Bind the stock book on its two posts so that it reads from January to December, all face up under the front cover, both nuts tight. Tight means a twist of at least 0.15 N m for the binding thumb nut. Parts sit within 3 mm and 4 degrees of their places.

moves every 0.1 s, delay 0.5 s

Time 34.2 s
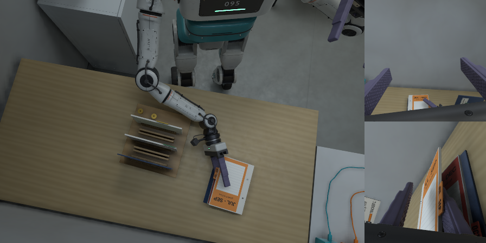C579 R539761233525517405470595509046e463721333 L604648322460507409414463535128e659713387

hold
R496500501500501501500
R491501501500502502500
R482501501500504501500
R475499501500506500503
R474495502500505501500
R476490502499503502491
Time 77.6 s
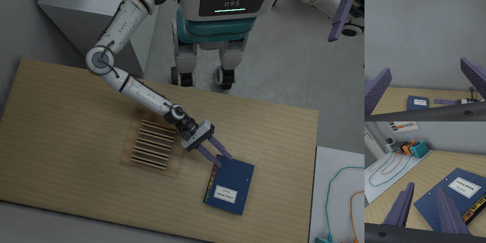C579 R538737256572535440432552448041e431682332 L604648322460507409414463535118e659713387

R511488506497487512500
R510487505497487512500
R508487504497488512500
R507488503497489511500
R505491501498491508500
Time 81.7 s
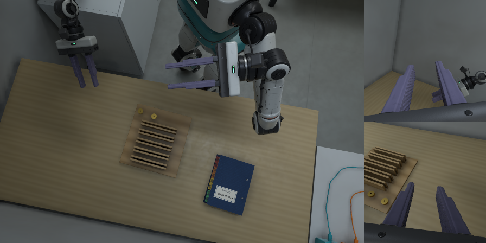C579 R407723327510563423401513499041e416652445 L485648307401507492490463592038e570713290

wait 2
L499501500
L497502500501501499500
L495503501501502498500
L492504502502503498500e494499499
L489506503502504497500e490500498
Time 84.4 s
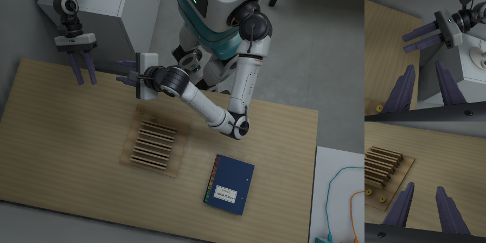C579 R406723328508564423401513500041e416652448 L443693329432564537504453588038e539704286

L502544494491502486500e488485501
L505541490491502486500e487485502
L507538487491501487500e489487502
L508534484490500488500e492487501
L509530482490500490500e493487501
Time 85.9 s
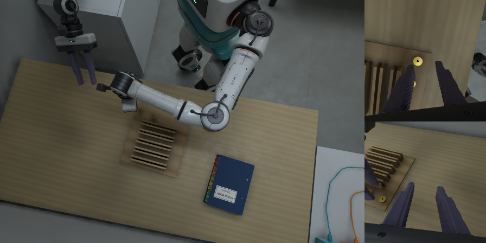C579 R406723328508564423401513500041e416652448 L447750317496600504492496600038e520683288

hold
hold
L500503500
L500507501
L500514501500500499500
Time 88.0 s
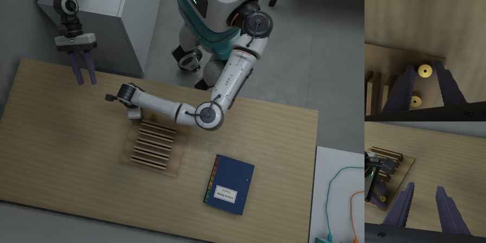C579 R406723328508564423401513500041e416652448 L448775314501600500492500600038e518692290

hold
hold
hold
hold
L500495500
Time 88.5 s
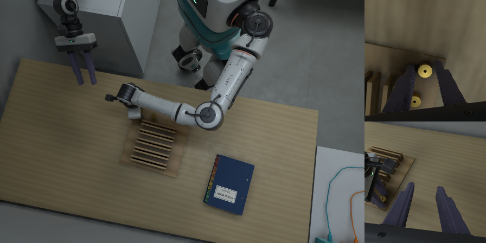C579 R406723328508564423401513500041e416652448 L448775314501600500491500600027e518692290

L500490500
L504482499500497500500
L509476498500493500500
L518474494500485500500
L528477489500479499500
L536482483500474499500
L540487479500471499500
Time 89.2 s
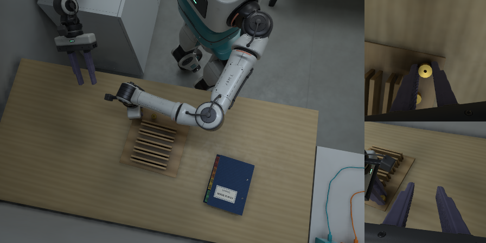C579 R406723328508564423401513500041e416652448 L449772314500600500490500600024e518691290

L542491476500471499500
L541492474500471499500
L540494473500470500500
L540495472500470500500e545493498
L540496472500471499500e543493501
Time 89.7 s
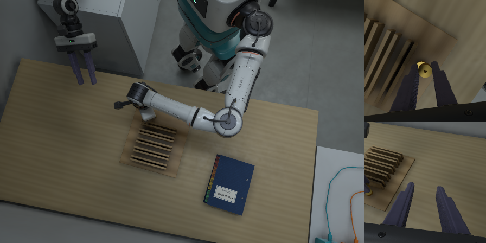C579 R406723328508564423401513500041e416652448 L462760308500600500455500589024e530685284

L540496472500471499500e542493503
L540498471500471499500
L539498470500471500500
L539498470500471500500
L539499469500471499500
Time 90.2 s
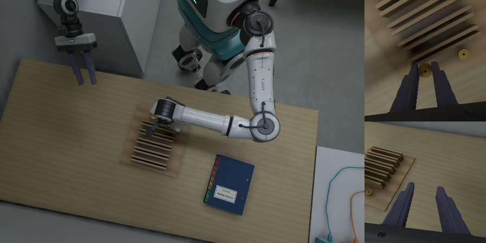C579 R406723328508564423401513500041e416652448 L485756293500600500414500552024e556683280

L539499469500470499500
L539499468499470499500
L538500468499471500500
L538501468500471500500
L537502467500470500500
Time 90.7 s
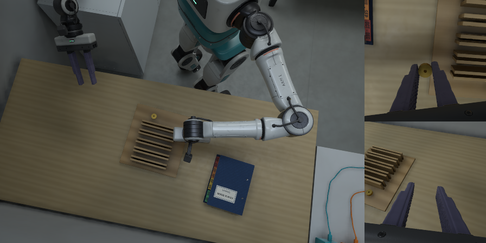C579 R406723328508564423401513500041e417652448 L506755277500600500400500498024e579680284

L537502466499470499500
L537503466499470499500
L536504465499470500500
L534504465499471500500
L533505464500471500500
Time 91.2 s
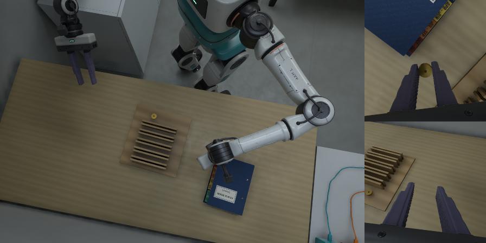C579 R406723328508564423401513500041e417652448 L528755260500600501417500445024e594679291

L531508463499473500500
L528510462499476499500
L521512462499482499500
L514514465499488499500
L508512474e479503488
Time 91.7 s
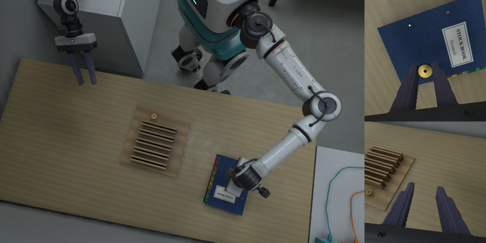C579 R406723328508564423401513500041e417652448 L547757241500600500460500408024e599678294

L502508484499499500500e485501492
L499504492e492500496
hold
hold
hold
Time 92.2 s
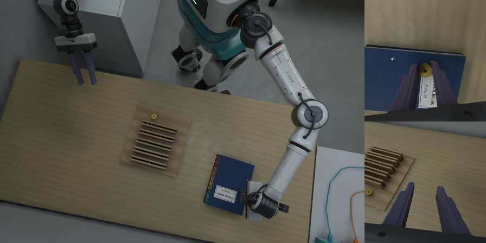C579 R406723328508564423401513500041e417652448 L559763222500600501495501400024e591680289

L500501501
L500502501
L500504502
L500506502
L500506501
L500505500
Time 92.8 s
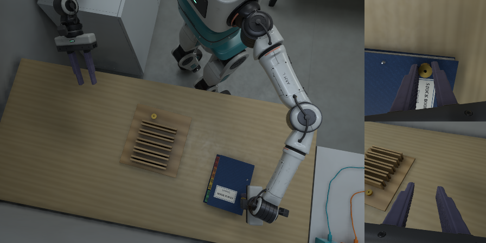C579 R406723328508564423401513500041e416652448 L559765219500600500495500400024e586681287

L500504500
L500503500500504500500
L500501500500522500500
L500501500500542500500
L500501500500551500500
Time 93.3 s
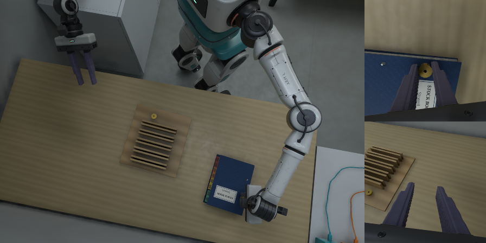C579 R406723328508564423401513500041e416652448 L559768219500600500494500400024e586681287

L500501500500553500500
L500501500500553500500
L500501500500553500500
L500501500500553500500
L500501500500553500500
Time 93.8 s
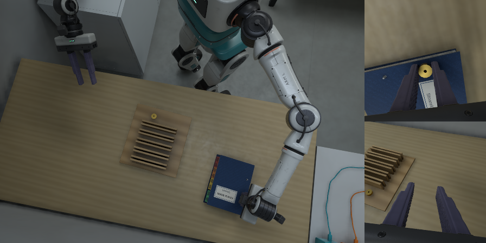C579 R406723328508564423401513500041e416652448 L559768219500600500454500411024e586681287

L500501500500553500500
L500501500500553500500
L500501500500553500500
L500501500500554500500
L500501500500554500500
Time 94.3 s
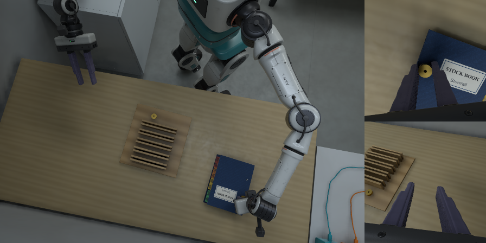C579 R406723328508564423401513500041e416652448 L559768219500600500400500491024e586681287

L500501500500553500500
L500501500500553500500
L500501500500553500500
L500501500500553500500
L500501500500553500500
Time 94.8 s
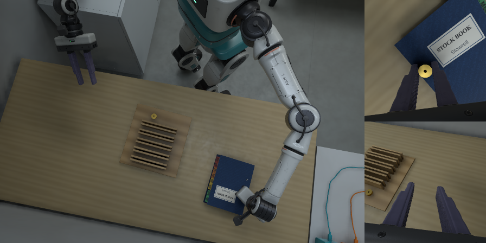C579 R406723328508564423401513500041e416652448 L559769219500600500439500579024e586682287

L500500500500553500500
L500500500500553500500
L500500500500553500500e501497499
L500500500500553500500
L500500500500553500500
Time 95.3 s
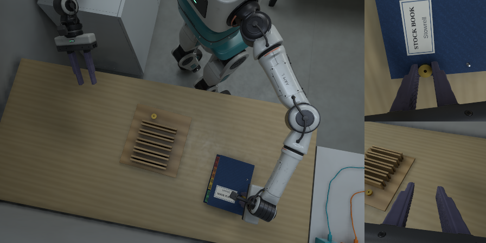C579 R406723328508564423401513500041e416652448 L559769219500600500534500594024e586682287

L500500500500549500500
L500500500500531500500
hold
hold
L500500500500500500500
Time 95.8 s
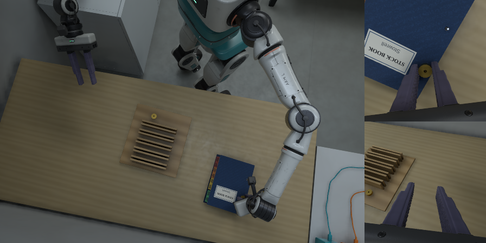C579 R406723328508564423401513500041e416652448 L559769219500600500598500522024e586681287

L500500500500500500515
L500500500500500500509
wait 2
L500500500500497500500
L500500500500478500500
L500500500500457500500
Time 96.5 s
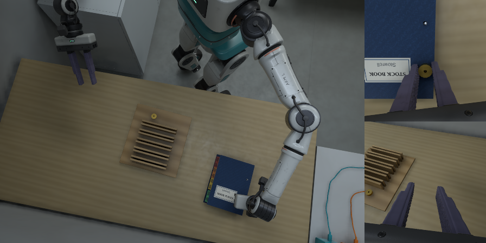C579 R406723328508564423401513500041e416652448 L559769219500600500599500485024e586682287

L500501500500448500500
L500501500500447500500
L500500500500447500500
L500499500499447500500
L500500500499446500500
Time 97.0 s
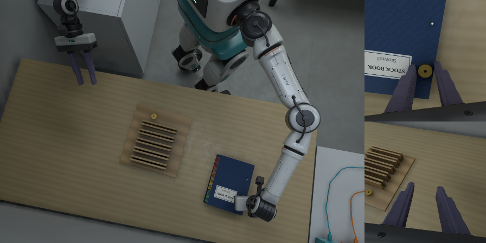C579 R406723328508564423401513500041e416652448 L559769219500600500600500508033e586682287

L500500500500446500500
L500500500500447501500
L500500500500447501500
L500500500500446500500
L500500500500446500500
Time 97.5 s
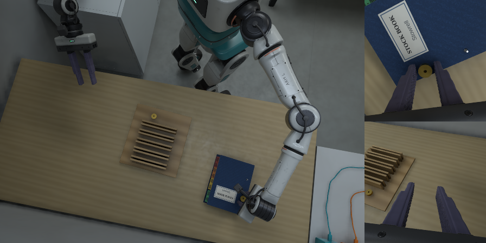C579 R406723328508564423401513500041e416652448 L559769219500600500547500588033e586682287

L500500500500447500500
L500500500500447500500
L500500500500447500500
L500500499500447500500
L500500500500446500500
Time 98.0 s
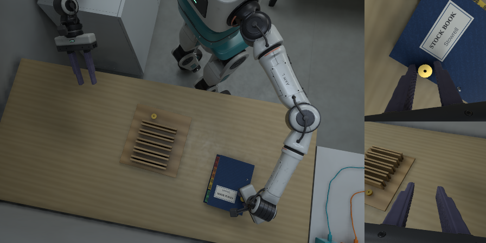C579 R406723328508564423401513500041e416652448 L559769219500600500450500587033e586682287

L500500500500446500500
L500500500500447500500
L500500500500447500500
L500500500500447500500
L500500500500447500500
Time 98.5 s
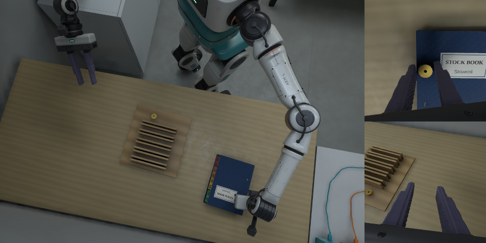C579 R406723328508564423401513500041e416652448 L559769219500600500400500504033e586682287

L500500500500446500500
L500500500500446500500
L500500500500447500500e499497499
L500500500500447500500
L500500500500447500500
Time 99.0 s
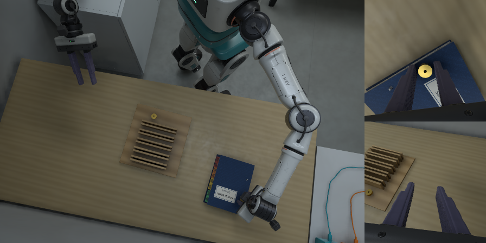C579 R406723328508564423401513500041e416652448 L559769219500600500443500418033e586682287

L500500500501450500500
L500500500501469500500
L500500500500489500500
hold
L501500500500500500467
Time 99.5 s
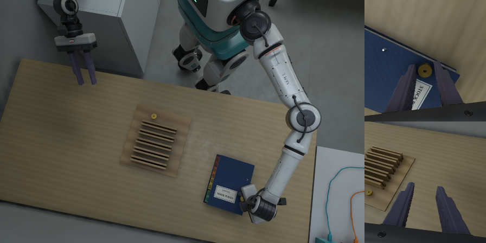C579 R406723328508564423401513500041e416651448 L559769219500600500540500408033e586681287

hold
hold
hold
hold
L500500500
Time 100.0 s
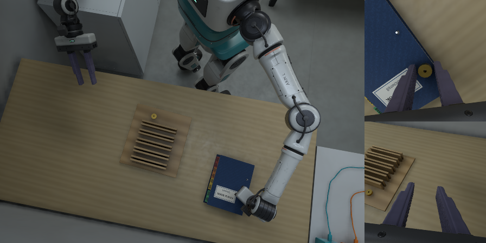C579 R406723328508564423401513500041e416651448 L559769219500600500571500430033e586682287

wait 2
L500500500500523500500
L500500500500545500500
L500500500500553500500
L500500500500553500500
L500500500500553500500
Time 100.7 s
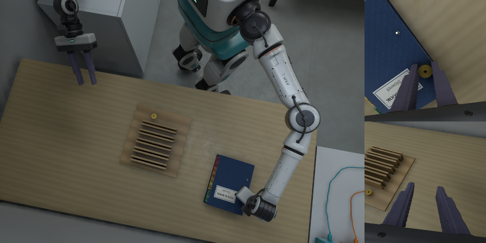C579 R406723328508564423401513500041e416651448 L559769219500600500571500430024e586682287

L500500500500553500500
L500500500500553500500
L500500500500554500500
L500500500500554500500
L500500500500553500500
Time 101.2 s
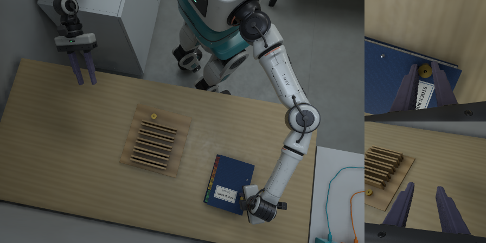C579 R406723328508564423401513500041e416651448 L559769219500600500505500400024e586682287

L500500500500553500500
L500500500500554500500
L500500500500554500500
L500500500500553500500
L500499500500553500500
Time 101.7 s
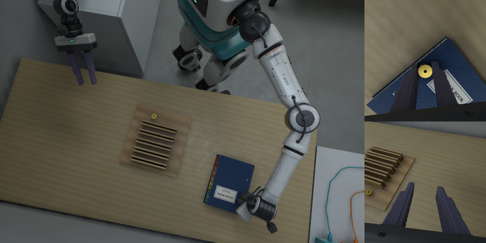C579 R406723328508564423401513500041e416651448 L559769219500600500418500442024e586682287

L500499500500553500500
L500499500500553500500
L500499500500554500500
L500499500500554500500
L500499500500553500500
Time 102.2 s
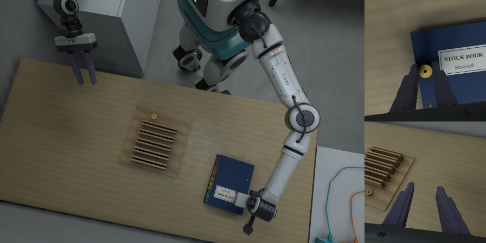C579 R406723328508564423401513500041e416651448 L559769219500600500408500538024e586682287

L500499500500553500500
L500499500500554500500
L500499500500554500500
L500499500500553500500
L500499500500553500500
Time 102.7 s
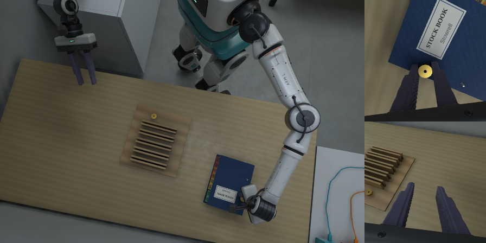C579 R406723328508564423401513500041e416651448 L559769219500600500483500599024e586683287

L500499500500553500500
L500499500500554500500
L500499500500550500515
L500499500500531500509e500496499
L500499500500511500500
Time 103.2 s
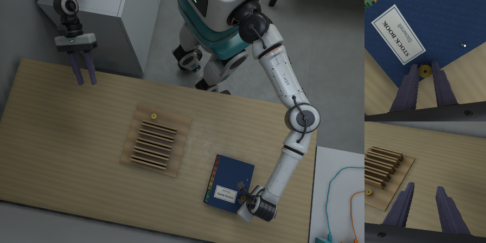C579 R406723328508564423401513500041e416651448 L559769219500600500574500567024e586683287

hold
L501501500500496500500
L500501500500477500500
L500500500500457500500
L500500500500449500500
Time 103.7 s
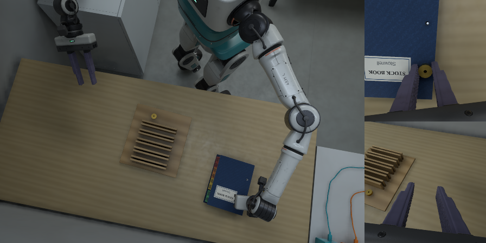C579 R406723328508564423401513500041e416651448 L559769219500600500599500486024e586682287

L500500500500447500500
L500500500500446500500
L500500500500446500500
L500500500500447500500
L500500500500447500500
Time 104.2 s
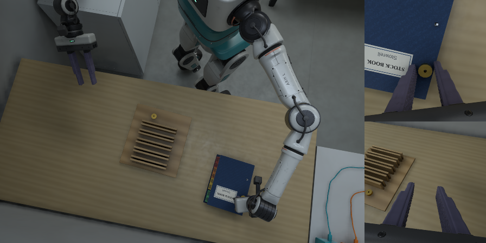C579 R406723328508564423401513500041e416651448 L559769219500600500598500518033e586682287

L500500500500447500500
L500500500500447500500
L500500500500446500500
L500500500500446500500
L500500500500447500500
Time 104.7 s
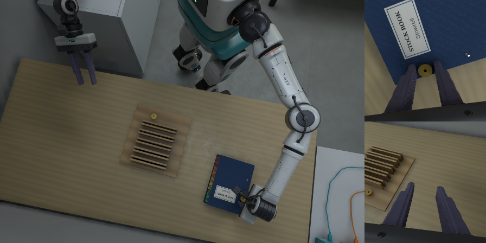C579 R406723328508564423401513500041e416651448 L559769219500600500537500593033e586682287

L500500500500447500500
L500500500499446500500
L500500501499446500500
L500499500500447500500
L500500500500447500500
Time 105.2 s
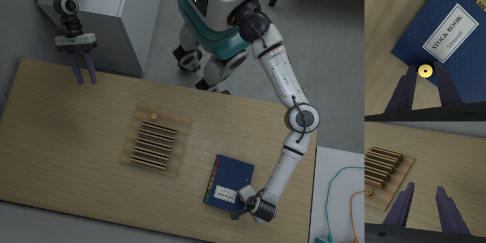C579 R406723328508564423401513500041e416651448 L559769219500600500441500581033e586682287

L499500500500447500500
L500500500500447500500
L500500500500446500500
L500500500500446500500
L500500500500447500500
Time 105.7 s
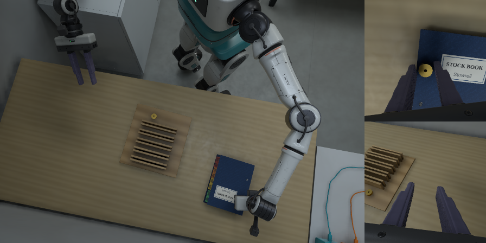C579 R406723328508564423401513500041e416651448 L559769219500600500400500493033e586682287

L501500500500447500500
L501500500500447500500
L500500500500446500500
L499500500500446500500
L499500500500450500500e500497499
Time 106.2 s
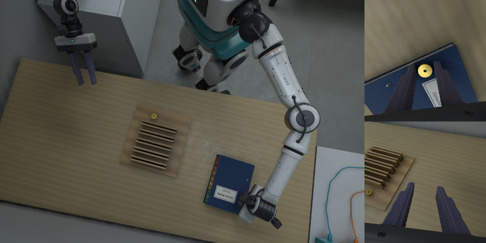C579 R406723328508564423401513500041e416651448 L559769219500600500453500412033e586683287

L500500500500469500500
hold
hold
L500500500500500500467
hold
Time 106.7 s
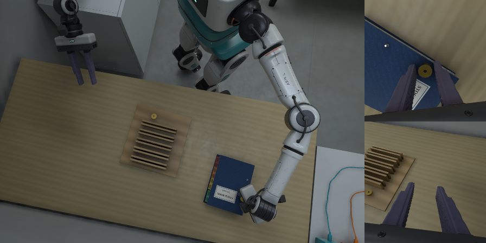C579 R406723328508564423401513500041e416651448 L559769219500600500550500413033e586683287

hold
hold
hold
hold
hold
hold
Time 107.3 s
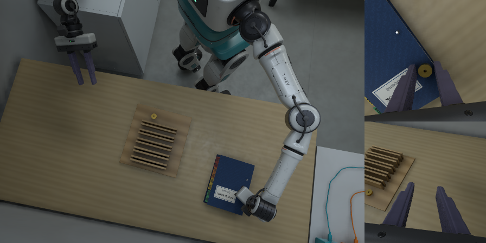C579 R406723328508564423401513500041e416651448 L559769219500600500571500430033e586682287

L500500500500523500500
L500500500500545500500
L500500500500553500500
L500500500500553500500
L500500500500554500500
L500500500500554500500
L500500500500553500500
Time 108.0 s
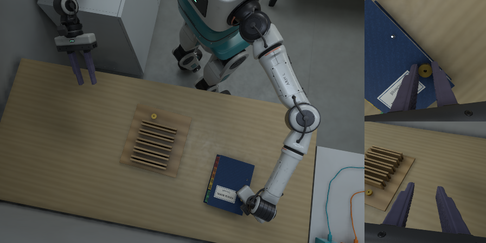C579 R406723328508564423401513500041e416651448 L559769219500600500553500415024e586682287

L500500500500553500500
L500500500500554500500
L500500500500554500500
L500500500500553500500
L500500500500553500500
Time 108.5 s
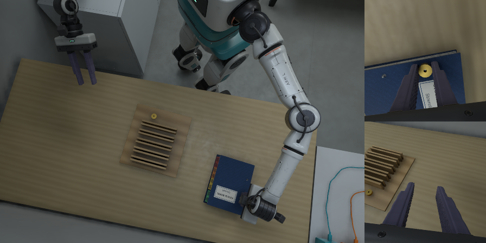C579 R406723328508564423401513500041e416651448 L559769219500600500457500410024e586682287

L500500500500554500500
L500500500500554500500
L500500500500554500500
L500500500500553500500
L500500500500553500500
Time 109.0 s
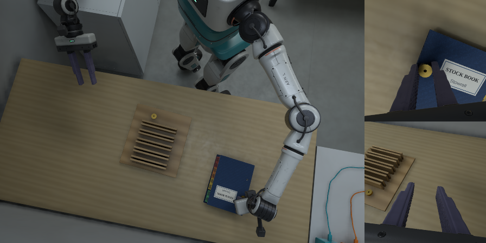C579 R406723328508564423401513500041e416651448 L559769219500600500401500488024e586682287

L500500500500554500500
L500500500500554500500
L500500500499553500500
L500500500499553500500
L500500500500554500500e500496498
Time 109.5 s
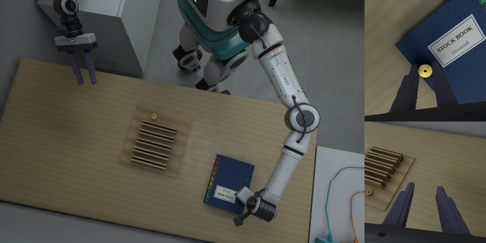C579 R406723328508564423401513500041e416651448 L559769219500600500437500578024e586683287

L500500500500554500500
L500500500500553500500
L500500500500553499500
L500500500500554499500
L500500500500554500500
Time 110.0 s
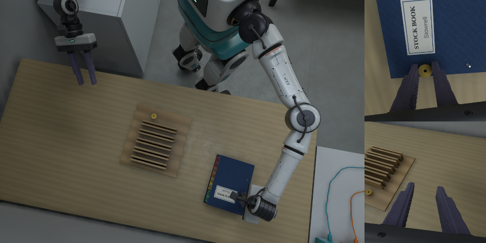C579 R406723328508564423401513500041e416651448 L559769219500600500533500594024e586683287

L500500500500550500515
L500500500500531500509
L500500500500511500500
hold
hold
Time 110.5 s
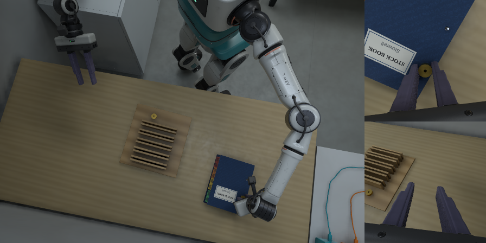C579 R406723328508564423401513500041e416651448 L559769219500600500598500522024e586682287

hold
L500499500500496500500
L500499500500478500500
L500500500500458500500
L500501500500448500500
